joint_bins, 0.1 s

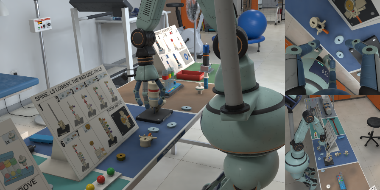R joints -12 14 139 17 25 69, 257 102 128, -12 13 -98, 29 -94 -16, 71, tips 0 -43 147, 38 22 146, -38 22 147. Torso joints 272. Base. Camera -329 1204 590, 46 -83 -32, -88 -47 -5

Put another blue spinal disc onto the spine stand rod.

131 136 130 151 121 98 128 128 128 128 128 128 128 128 128 128 128 128 128 128
